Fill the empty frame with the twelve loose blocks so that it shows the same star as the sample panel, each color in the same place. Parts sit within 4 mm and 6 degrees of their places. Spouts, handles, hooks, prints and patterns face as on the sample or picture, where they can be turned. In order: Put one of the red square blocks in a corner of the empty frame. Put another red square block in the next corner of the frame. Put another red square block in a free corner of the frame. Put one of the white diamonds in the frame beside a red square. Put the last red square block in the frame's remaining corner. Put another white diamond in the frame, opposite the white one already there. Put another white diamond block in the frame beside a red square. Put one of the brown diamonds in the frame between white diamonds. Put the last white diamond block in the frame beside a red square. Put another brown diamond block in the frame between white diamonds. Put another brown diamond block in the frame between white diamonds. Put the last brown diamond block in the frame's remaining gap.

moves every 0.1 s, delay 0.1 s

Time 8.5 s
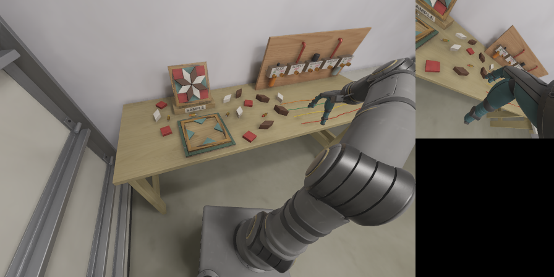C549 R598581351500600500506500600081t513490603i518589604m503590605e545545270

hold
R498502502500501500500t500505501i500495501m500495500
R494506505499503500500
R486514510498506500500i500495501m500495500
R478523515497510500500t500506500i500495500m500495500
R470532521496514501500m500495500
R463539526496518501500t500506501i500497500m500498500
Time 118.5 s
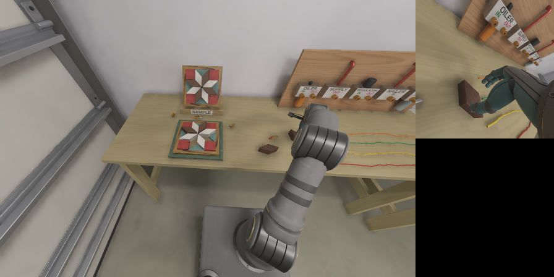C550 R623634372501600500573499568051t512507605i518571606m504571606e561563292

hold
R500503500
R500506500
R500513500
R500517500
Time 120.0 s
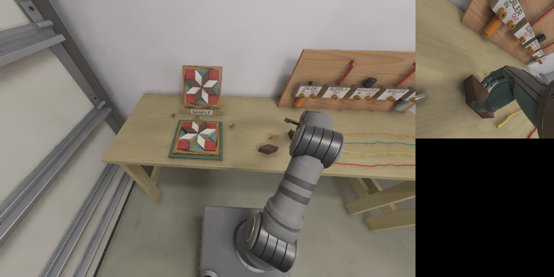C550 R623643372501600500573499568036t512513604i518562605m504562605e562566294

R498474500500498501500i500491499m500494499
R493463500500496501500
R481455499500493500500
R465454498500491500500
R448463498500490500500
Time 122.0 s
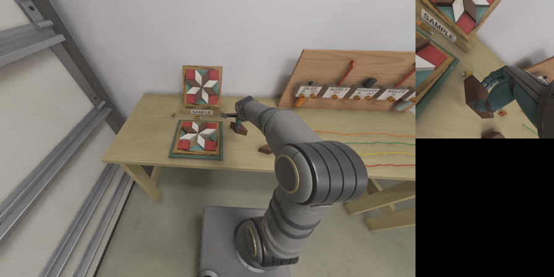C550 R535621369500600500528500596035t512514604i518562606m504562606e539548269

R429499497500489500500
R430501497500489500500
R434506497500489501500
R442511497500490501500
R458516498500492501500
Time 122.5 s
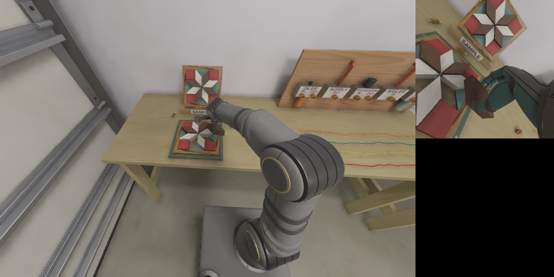C550 R506622367500600500513500599035t512514604i518562606m504562606e535549272

R475519499500495500500
R489516499500497500500
R496511500
R500506500
hold
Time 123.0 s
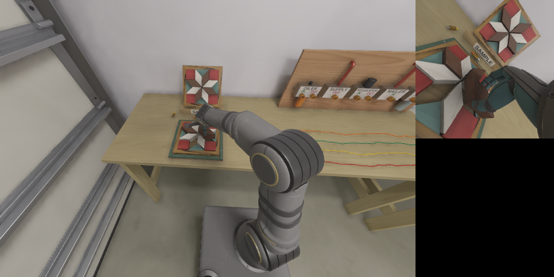C550 R497628367500600500507500600035t512514604i518562606m504562606e531551276

hold
hold
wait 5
R502500501501499500500
R502501501502498500500
hold
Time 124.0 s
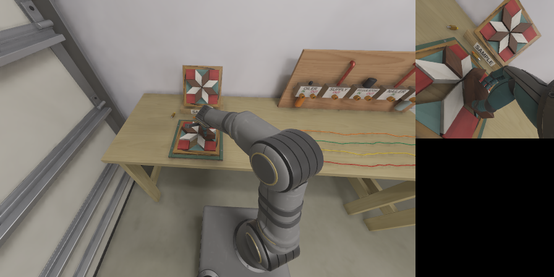C550 R497629367500600501506499600035t512514604i518562606m504562606e531551276

R501502500
R501503500
R501506500
R501510500
R501513500
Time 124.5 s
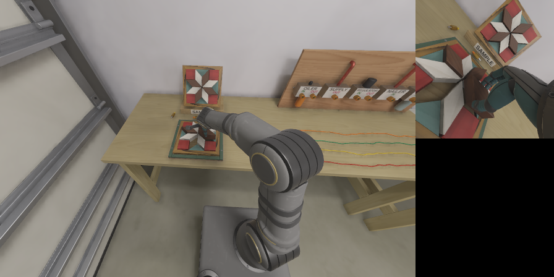C550 R498630367500600502505498600035t512514604i518562606m504562606e531551276

R500514500
R500514500
R500512500
R501509501
hold
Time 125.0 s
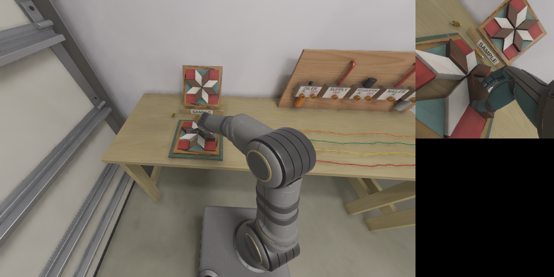C550 R497636367500600502505498600035t512514604i518562606m504562606e530552278

hold
R501500500
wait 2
R501501500t500507499i500496499m500497499
Rt500501500i500499500m500499500
R501502500t500499500i500501500m500501500
Rt500499500i500502500m500502500
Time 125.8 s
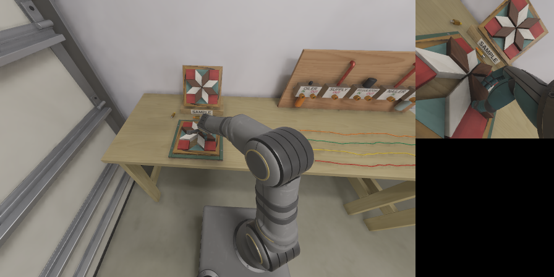C550 R498637367500600502505498600036t512513604i518562606m504562606e530553279

Rt500498500i500503500m500503500
R501498500t500498500i500503500m500503500
R501494500t500495500i500507500m500509500
R502488500499499500500t500499500i500503500m500505500
R511482498499498500500t501497500i500505500m500505500
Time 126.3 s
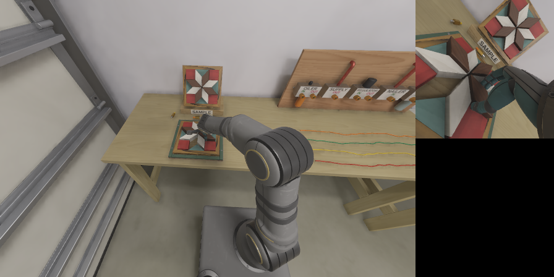C550 R498637367500600502505498600045t512510604i518567606m504567606e530552279

R523478496498496500500t501499500
R540479493497493500500
R553484491496492500500
R562489489495491500500
R566493488496490500500
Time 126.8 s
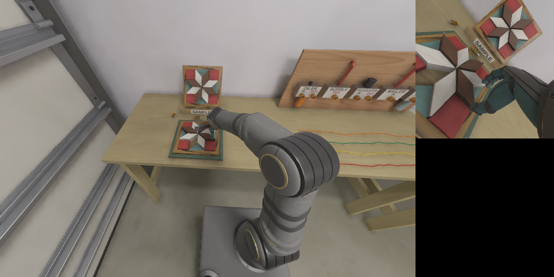C550 R508630365500600499499501600051t513508604i518572606m504572606e535549273

R567496488497490500500
R568497487498490500500
R568498487498490500500
R568498487499490500500
R567498487500489500500
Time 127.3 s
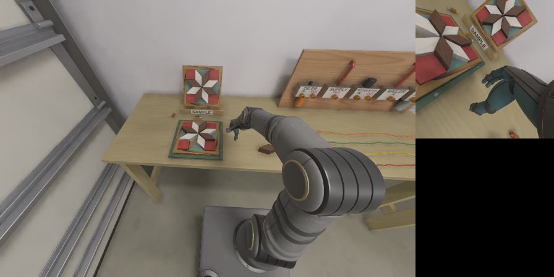C550 R535628360501600495486505599051t513508604i518572606m504572606e541547265

R567498487501489500500
R567499487502490500500
R566501487503490500500
R562506488503491501500
R555510490503491501500
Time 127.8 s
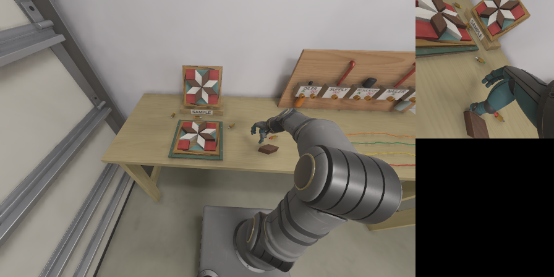C550 R562628354501600496472504596051t513508604i518572606m504572606e545548265

R540515492503493501500
R526517495502495500500
R512515497
R505511499
R501506500
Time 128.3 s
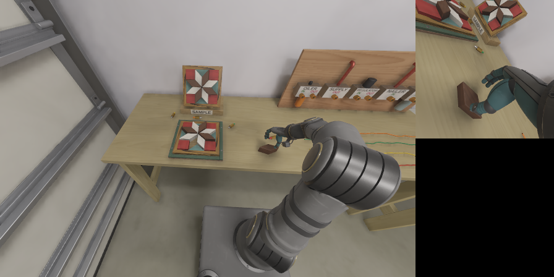C550 R578633351500600500463500593051t513508604i518572606m504572606e552550270

hold
hold
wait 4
R500501501
hold
hold
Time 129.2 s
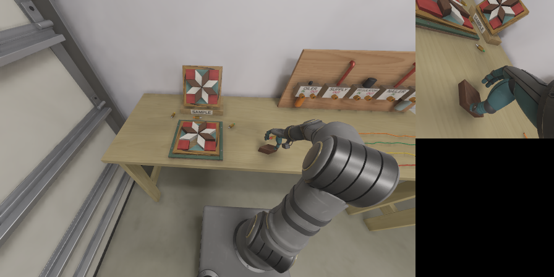C550 R578634351500600500463500593051t513508604i518572606m504572606e552550271

R500500500
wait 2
R500502500
R500506500
R500512500
R500516500
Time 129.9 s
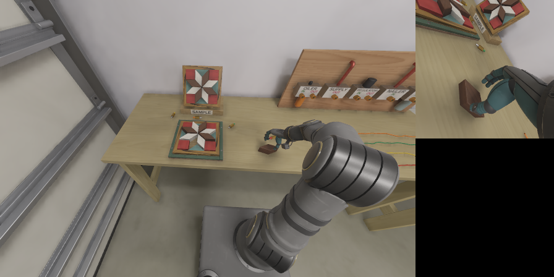C550 R578635351500600500463500593051t513508604i518572606m504572606e552550271

R500517500
R500516500t500503500i500499499m500497499
R500513500t500509500i500493499m500491499
R500509500t500512500i500489500m500488500
Rt500511500i500488500m500489500
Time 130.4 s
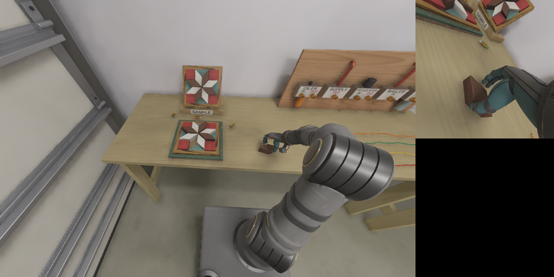C550 R578642350500600500463500593046t513511604i518569605m504568605e554551273

Rt500501500i500499500m500501500
Rt500507499i499499500m500500499
R501500500t501513498i499496499m500499499
R501495501i499494499m500497499
R500488501t501514497i500490498m500493498
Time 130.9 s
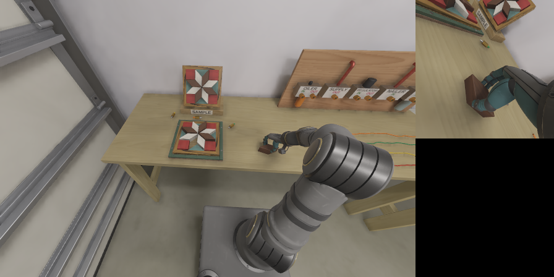C550 R578643350500600500463500593036t513516605i518564606m504565605e554551274

R498476501500497500500
R494465501500493500500
R483457502500487500500
R469455503500483500500
R452462504500481500500
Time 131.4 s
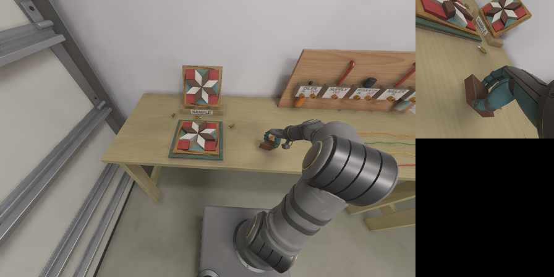C550 R576633351500600500458500591035t513516604i518564605m504564605e552550271

R441473505500480500500
R434484506500480501500
R432492506500479501500
R431496506500479501500
R431498506500479500500
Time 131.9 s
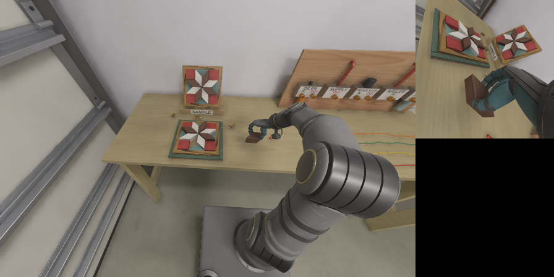C550 R553622353500600500434500575035t513516604i518564605m504564605e546548267

R431498506500479500500
R431499506500479500500
R431498506500480501500
R431498506500480501500
R431498506500480501500
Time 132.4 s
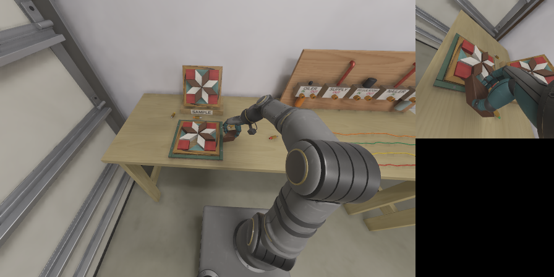C550 R528621355501600500416501555035t513516604i518564605m504564605e544549271

R431498506500479501500e497510527
R431499506500479501500
R432501506500480501500
R437506505501481500500
R445511505501483500500
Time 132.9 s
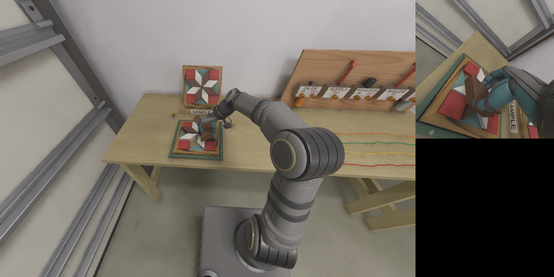C550 R496621358500600499403500526035t513516604i518564605m504564605e542553282

R461516503501487500500
R476518502500491501500
R489515501500495501500
R497510501
R500505501
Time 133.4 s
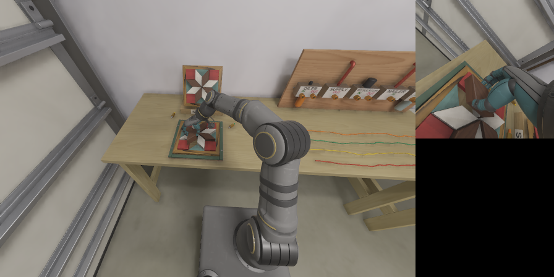C550 R480627359500600500400500508035t513516604i518564605m504564605e538559292

R501503500
hold
hold
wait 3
R502499500
hold
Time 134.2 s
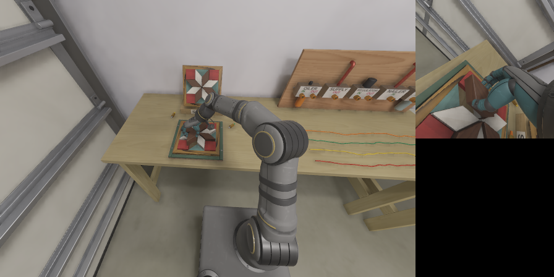C550 R480629359500600500400500507035t513516604i518564605m504564605e538560292

hold
hold
R501499500
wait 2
R502500500500499500500
R502501500500498500500
R502502500
R502503500
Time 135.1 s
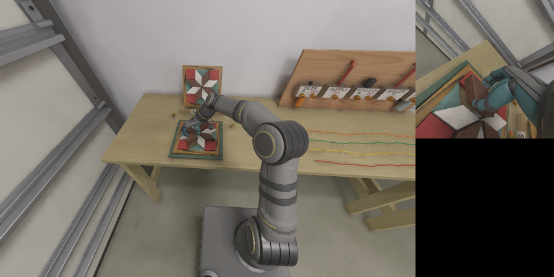C550 R481629359500600500400500506035t513516604i518564605m504564605e538560293

R501505500
R501507500
R501510500
R501512500t500514497m500494499
R501514500
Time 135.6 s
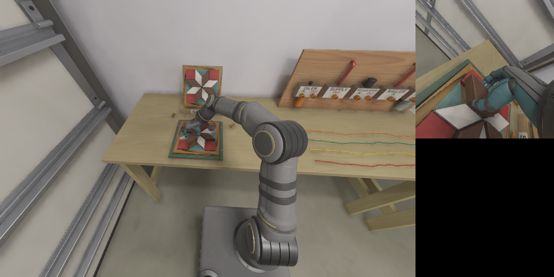C550 R481631359500600500400500506035t513516604i518564605m504564605e538560293

R501514500
R501511500
R501508500
hold
hold
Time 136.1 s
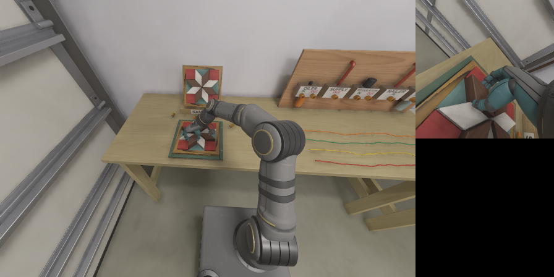C550 R481636359500600500400500506035t512516604i518564605m503564605e539561295

hold
hold
R501501500t500507499i500495500m500497500
R501502500t499500500i500499500m500499500
Rt500499500i500501500m500501500
Rt500499500i500502500m500502500
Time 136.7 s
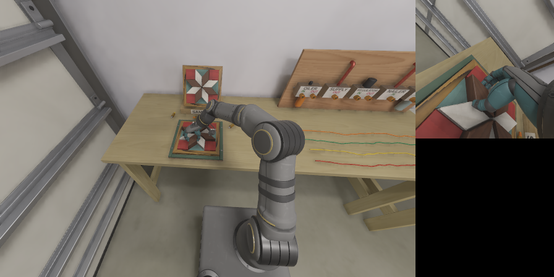C550 R481637359500600500400500506037t512515604i518564605m503564606e539562295

Rt500499500i500502500m500503500
R500498500t500498500i500503500m500503500
R500495500t500494500i500505500m500504500
R501489499t500497500i500502500m500501500
R503480498t500493500i500506500m500506500
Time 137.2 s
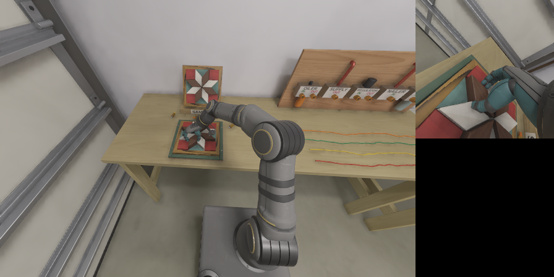C550 R481637359500600500400500506044t512512605i518568605m503568605e539562295

R506471496t500489500i500510500m500511500
R510461493i500510500
R514455490
R515455489
R515459489
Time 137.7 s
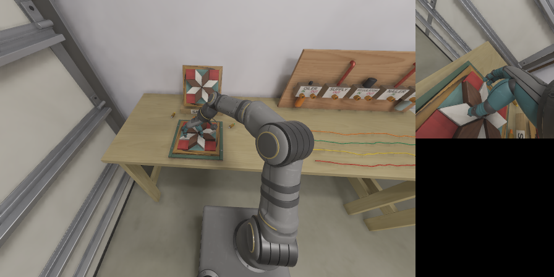C550 R483625357500600500400500506067t512500605i518579606m503579606e540557290

R512468491
R509477494
R506487496
hold
hold
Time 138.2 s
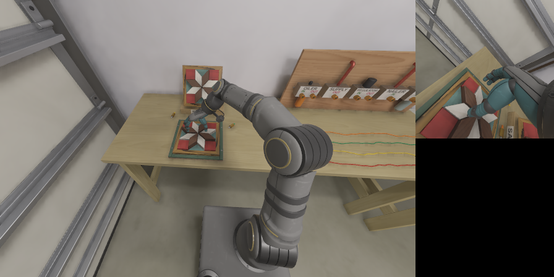C550 R488613354500600500400500506068t512499605i518580606m503580605e540553283

hold
hold
hold
hold
hold
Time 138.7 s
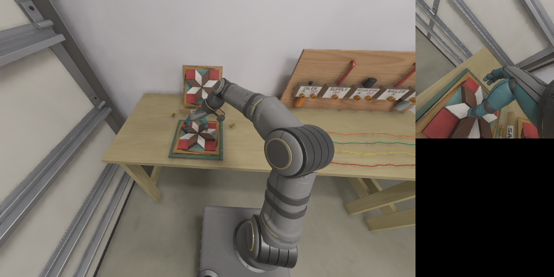C550 R488612354500600500400500506068t512499605i518580606m503580605e540553283

hold
hold
hold
hold
hold
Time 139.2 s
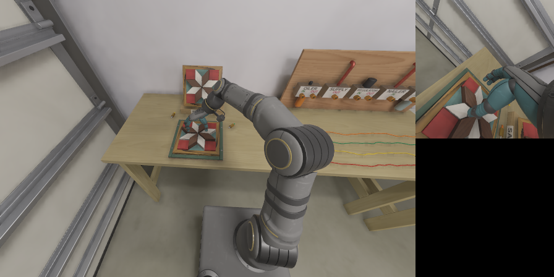C550 R488612354500600500400500506068t512499605i518580606m503580605e540553283

done
